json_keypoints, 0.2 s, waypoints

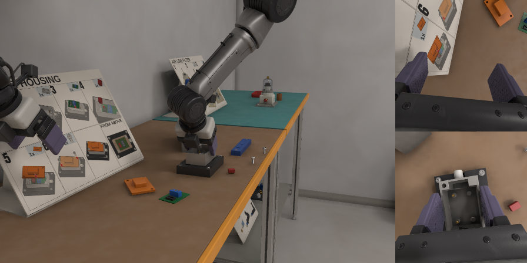R 313 -265 61, 52 -33 -79, -54 -84 0, 56. L 105 116 157, 51 -35 -79, -57 -82 0, 94. Base. Camera -659 -42 347, 95 -21 -24, -21 -98 -1
{"right": {"points": [251.2, -224.7, 155.1, 333.7, -233.1, 60.5, 292.6, -296.6, 60.6]}, "left": {"points": [44.5, 157.8, 251.5, 72.8, 69.2, 156.7, 137.7, 162.9, 156.9]}, "base": [0.0, 0.0, 0.000]}

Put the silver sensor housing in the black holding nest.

{"right": {"points": [252.0, -225.1, 154.7, 330.5, -238.1, 59.3, 295.8, -291.9, 59.6]}}
